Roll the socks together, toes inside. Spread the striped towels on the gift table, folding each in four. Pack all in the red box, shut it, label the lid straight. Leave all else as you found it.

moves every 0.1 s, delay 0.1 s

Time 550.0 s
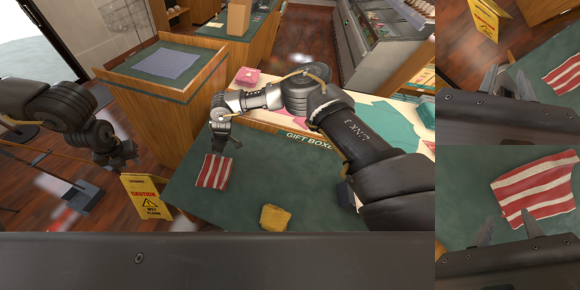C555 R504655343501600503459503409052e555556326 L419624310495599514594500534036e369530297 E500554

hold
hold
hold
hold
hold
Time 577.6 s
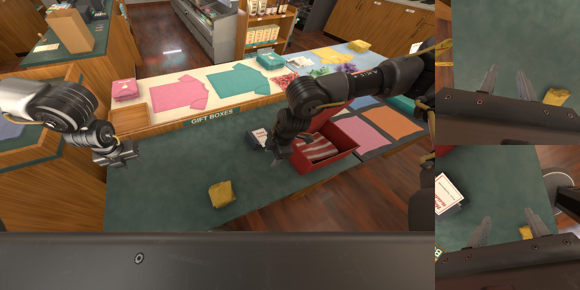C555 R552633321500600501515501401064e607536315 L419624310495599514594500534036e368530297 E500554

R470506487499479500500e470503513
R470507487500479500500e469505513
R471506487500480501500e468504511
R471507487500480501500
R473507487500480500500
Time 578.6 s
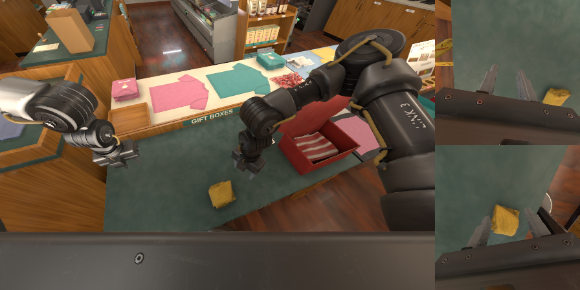C555 R524639309500600500577500436064e576540326 L419624310495599514594500534036e368529297 E500554

R477508489500480500500
R478509489500479500500
R478510489500479500500
R479510489500480500500
R480510489500480499500e471505499
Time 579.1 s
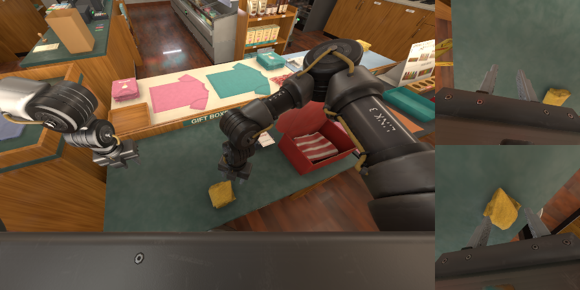C555 R513644304501600500594499466064e562545327 L419624310495599514594500534036e368530297 E500554

R481510489500479499500
R481511490500479499500
R481512490500479499500e478517498
R482512490500480500500e479516497
R483512490500480500500
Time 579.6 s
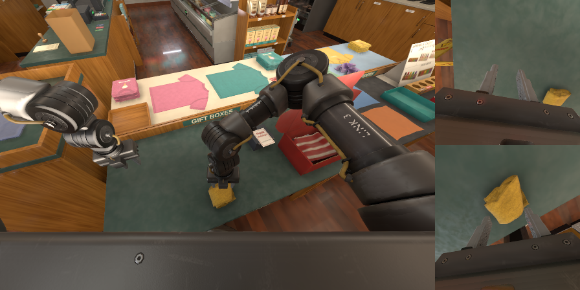C555 R504649298503600500600497502064e548549326 L419624310495599514594500534036e369529297 E500554

R484512491500480499500
R486511491500482499500
R489508493500486500500
R494505496500491500500
hold
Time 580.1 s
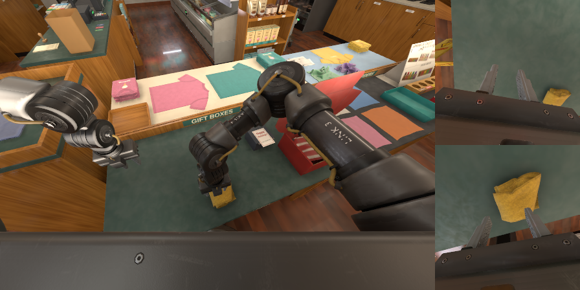C555 R497655294503600501595497531064e538554324 L419624310495599514594500534036e369530297 E500554

hold
R500500500
hold
R499501499500500500497
R499505499500500499500
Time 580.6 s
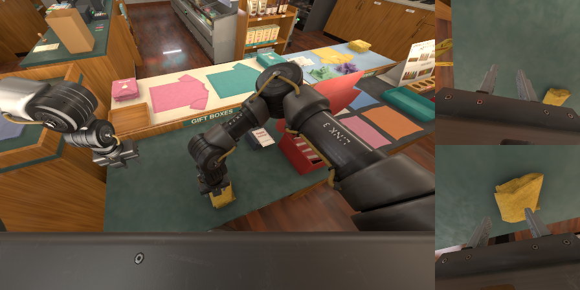C555 R496655294503600501595496532064e537555323 L419624310495599514594500534036e368530297 E500554

R499511499501500498500
R499517499501500497500
R498522500501500497500
R499525500501500497500
R500525500501500498500e493524494
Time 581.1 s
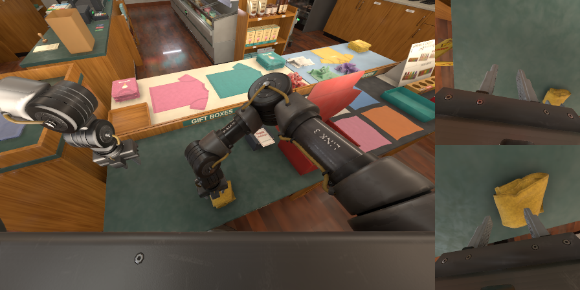C555 R496661294507600502594493532061e533560322 L419624310495599514594500534036e368530297 E500554

R501520500501500498500e499524496
R500514500e501520497
R500507500e501512498
hold
hold
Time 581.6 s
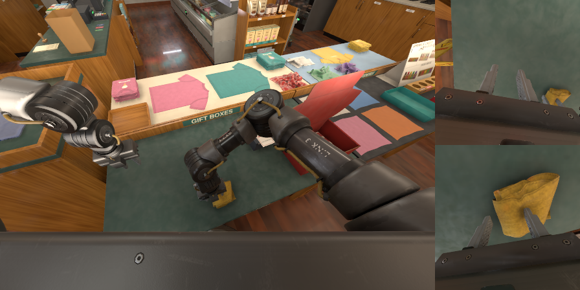C555 R495670294510599503594490532061e532570320 L419624310495599514594500534036e368530297 E500554

hold
hold
R501503500
R501505500
R500507499
R500506500
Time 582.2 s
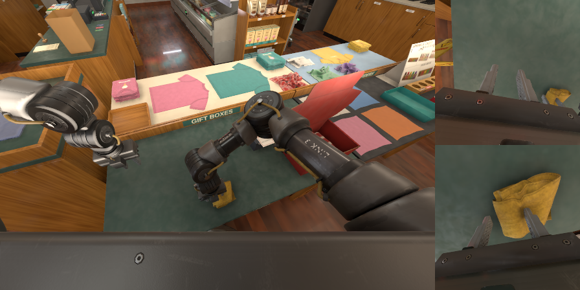C555 R496671294510599503594490532061e532571320 L419624310495599514594500534036e368530297 E500554

R500507500
R500506500
R500505499
hold
hold
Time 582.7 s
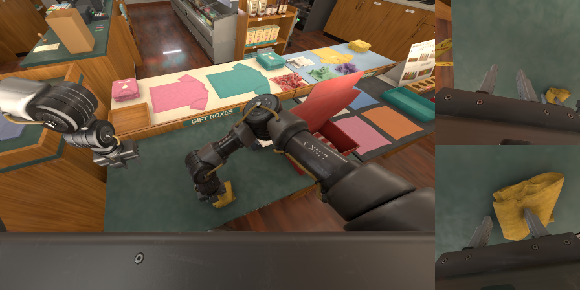C555 R496673294510599503594489532061e532572319 L419624310495599514594500534036e368530297 E500554

hold
R501503500500500501496
R502503500
R503503501500500501496
R503502501499500501496
R503502501
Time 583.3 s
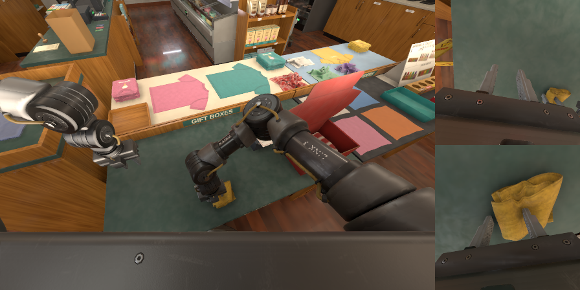C555 R496673294510599504594489532056e532572319 L419624310495599514594500534036e368530297 E500554

R503503500499500501496
R503503500
R503503500500500500496
R503503501
R503503501500500501496
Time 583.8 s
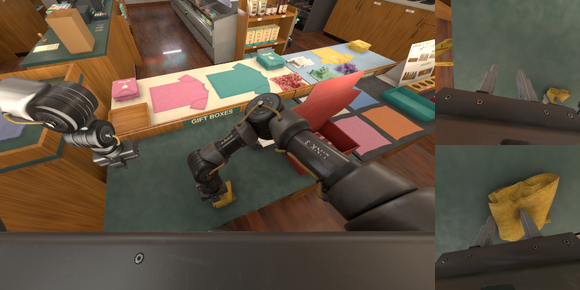C555 R497673295510599504594489532046e533572320 L419624310495599514594500534036e368530297 E500554

R504503501
R503503500499500501496
R503503500
R503503501500500501496
R504503501
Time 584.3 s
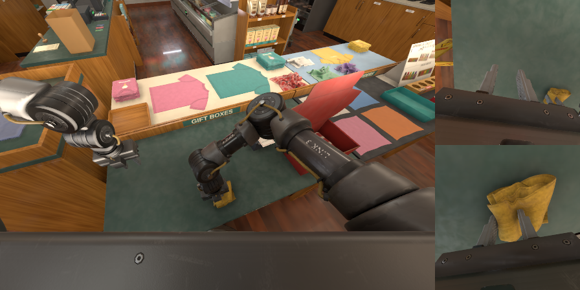C555 R498673295510599504594489532038e534572320 L419624310495599514594500534036e368530297 E500554

R504503500500500500496
R504503501499500500500
R503503501499500500496
R503503501
R502503500500500500496
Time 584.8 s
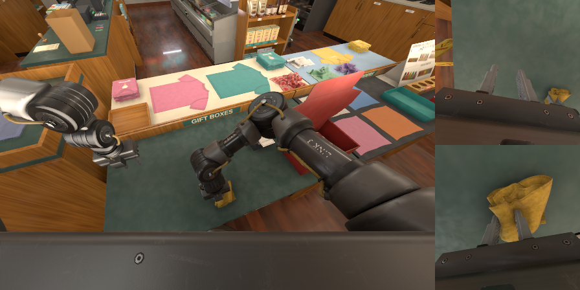C555 R500673295510599504594489533028e536572321 L419624310495599514594500534036e369530298 E500554

hold
R501504500500500501496
hold
R501504500499500500496
hold
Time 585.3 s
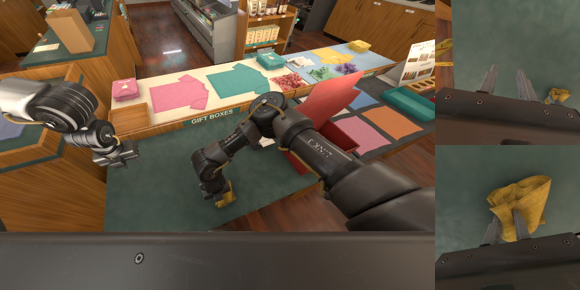C555 R500673296510599504594489532023e536572321 L419624310495599514594500534036e369530298 E500554

R501504500500500500496
hold
hold
R501504500499500501496
hold
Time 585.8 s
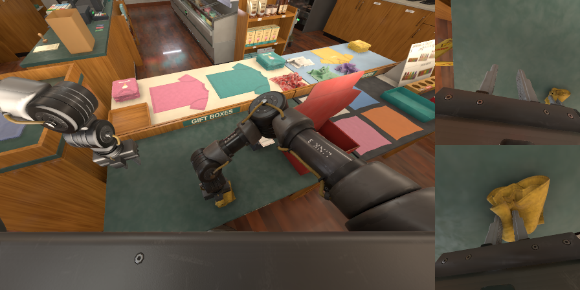C555 R500673296510599504594489532019e536572321 L419624310495599514594500534036e368530298 E500554

R500503499500500500495
R500500499500500500500
R501496500499500501495
R502490501499500502500
R504484501499500502496
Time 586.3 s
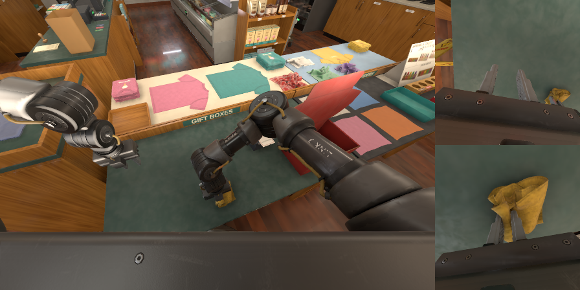C555 R500672295510599503594489533014e537571321 L419624310495599514594500534036e369530297 E500554

R505480501500500502500
R505479502500500502496
R504482502
R502487501499500501505
R502492500
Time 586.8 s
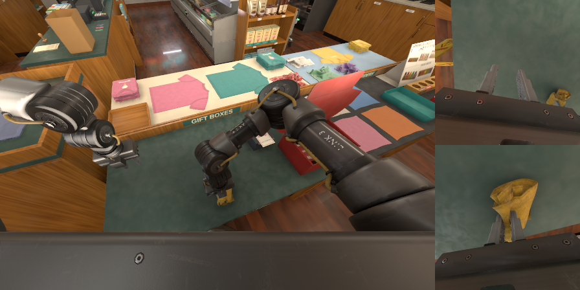C555 R502663296507600503594493533012e541564324 L419624310495599514594500534036e368530297 E500554

hold
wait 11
R500500500
hold
hold
R502489501500504501500
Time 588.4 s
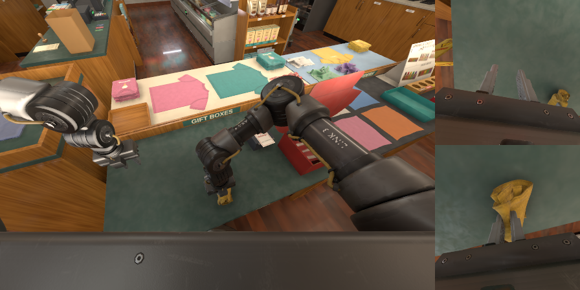C555 R503661296506600502594493533012e542563324 L419624310495599514594500534036e368530297 E500554

R505477503500509502500
R509465506499514503500
R513460507499517503500e527467507
R515461509499518503500e530466505
R516466510499519503500e532471503
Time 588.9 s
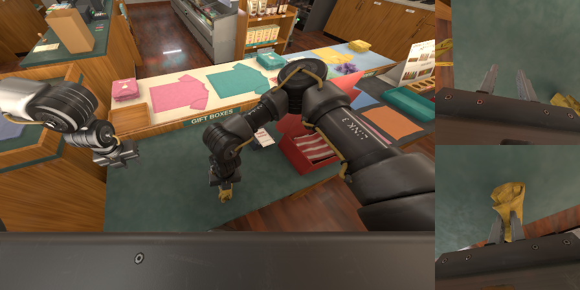C555 R506647299502600501599498513012e550554326 L419624310495599514594500534036e368530297 E500554

R518473510499519502500e533477502
R520477511500519501500e529477500
R522481512500519500500e526472498
R522482513500520500500e525471496
R523485513500520500500e529478496
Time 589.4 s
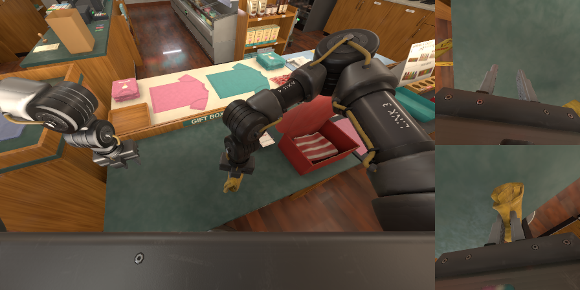C555 R516635304500600500598500481012e564540326 L419624310495599514594500534036e368530297 E500554

R524486513500520500500
R525489513499519499500
R525491513500519499500
R524493512500520500500
R523494510500520500500
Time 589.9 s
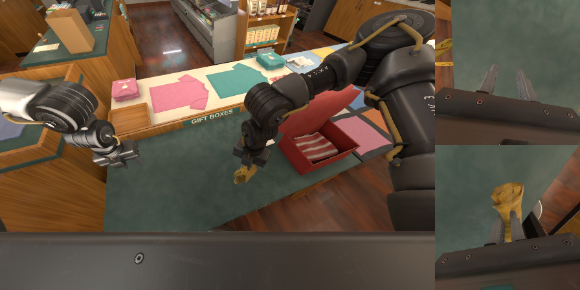C555 R527629310500600500588500453012e579533324 L419624310495599514594500534036e368530297 E500554

R522495510500520500500
R523495510500519500500
R522496510500519500500
R522496509500519500500
R522497509500520499500e521496492
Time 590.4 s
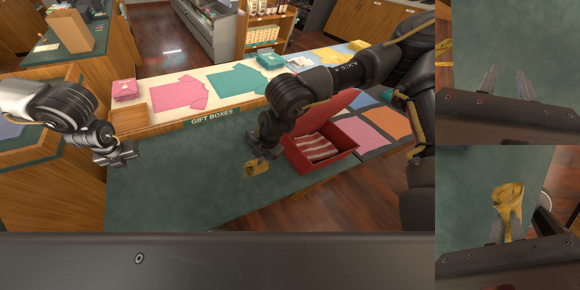C555 R539627316500600500565500424012e593531320 L419624310495599514594500534036e368530297 E500554

R523497509500520500500e522496490
R522497509500520500500
R522497508500519500500
R523497509500519500500
R522497509500518500500
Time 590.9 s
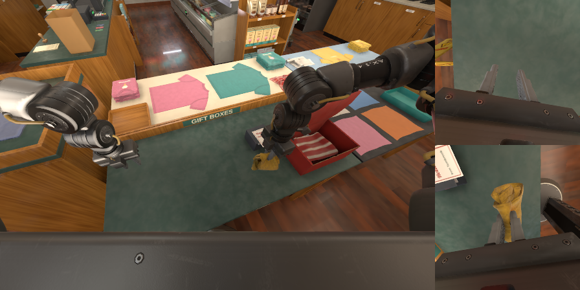C555 R549625320500600500539500408012e604530316 L419624310495599514594500534036e368530297 E500554

R515498506500512500500
hold
R501500500500501499500
R499500500
hold
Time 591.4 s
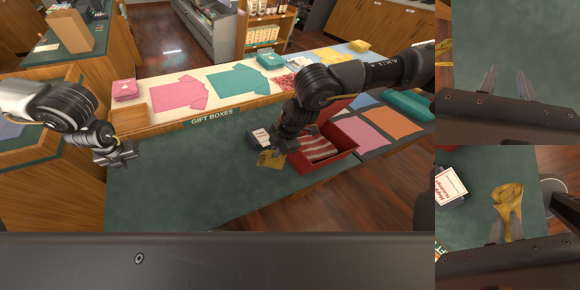C555 R555625322500600500523500403012e609530313 L419624310495599514594500534036e368530297 E500554

hold
R510499504500508501500
R519498508500515501500
R526497510500520500500
R526497510501519499505
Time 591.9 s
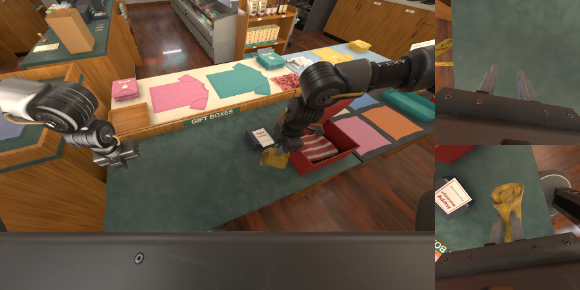C555 R560624324500600500510500401012e613531311 L419624310495599514594500534036e369530297 E500554

R526497511501519499500
R526497512501519499500e517498487
R527497512501520499500e516497487
R528497512502520499500
R529497512502520500500
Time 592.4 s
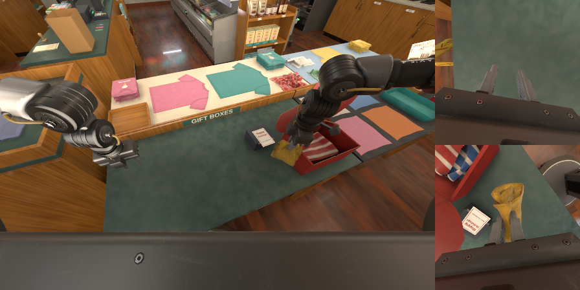C555 R571623329501600501480501402011e622530305 L419624310495599514594500534036e368530297 E500554

R529498513501519500500
R530498514501520499500
R529498513501519499500
R530498513502519499500
R531498514502519499500
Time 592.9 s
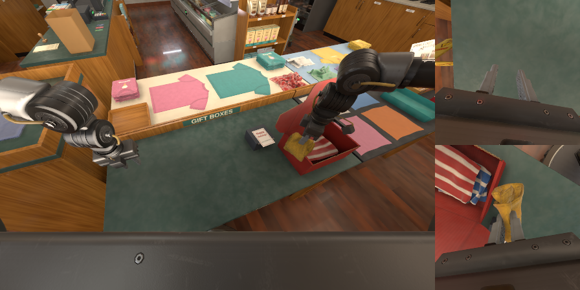C555 R586622336502600502449503414011e629532299 L419624310495599514594500534036e368530297 E500554

R533499515502520499500e508501492
R533500516501520500500e507501493
R536502519502519501500e508503492
R540506521503519501500
R543510523503519501500
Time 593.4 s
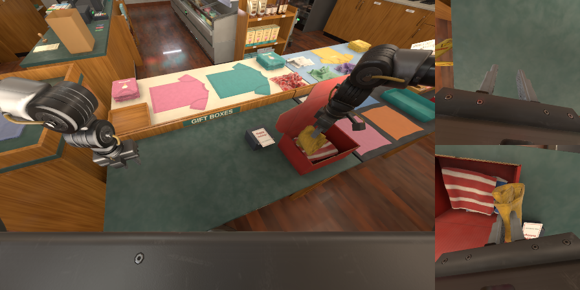C555 R604622345503600504422505438011e633533294 L419624310495599514594500534036e368530297 E500554

R542514523503519501500
R537518522503519501500
R528522518503518501500
R519529515503512501500
R511535511503505502500
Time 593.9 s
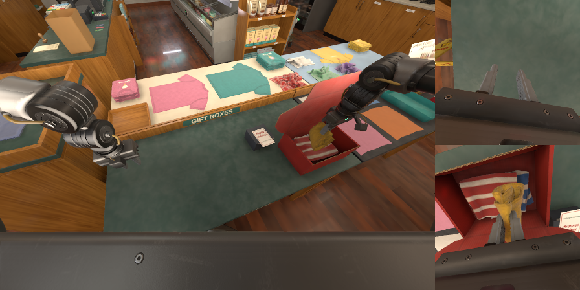C555 R622630355502600507406505466011e635539294 L419624310495599514594500534036e368530297 E500554

R505535507e497517506
R502529504
R499516502
R499507500
hold
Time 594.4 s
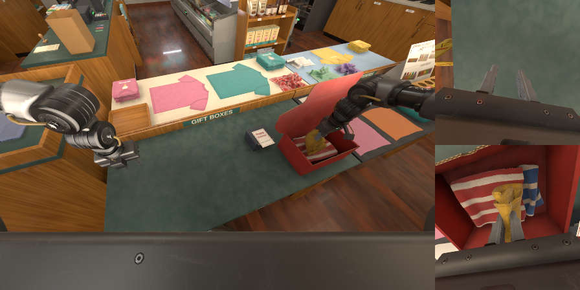C555 R624645358501600509406504467011e633548297 L419625310495599513594500534036e368531297 E500554

hold
hold
hold
hold
hold
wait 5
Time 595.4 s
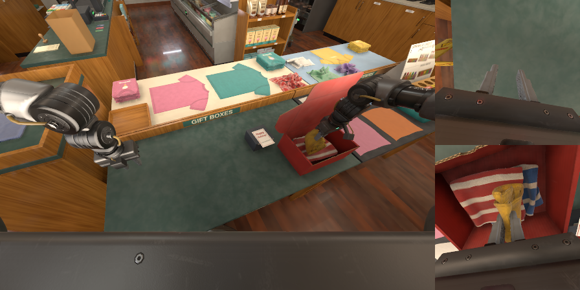C555 R624645358501600509406504467011e633549297 L419625310495599514594500534036e368530298 E500554

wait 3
R501505500500500501500
R503511501499500502500
R506518502499501504500
R508520503499501504500
R511520504499500505500
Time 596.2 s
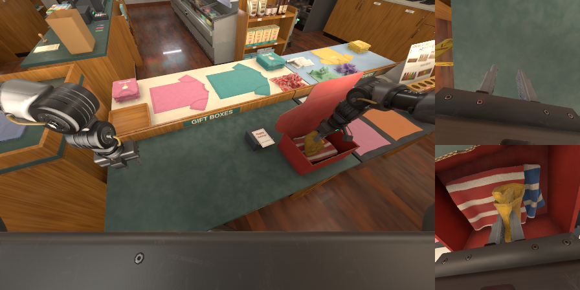C555 R626650358497600508405500468011e633551298 L419625310495599514594500534036e368530298 E500554

R514518506499500505500
R517518506498500505500
R517518506498500505500
R516519506498500506500
R514519505498501506500
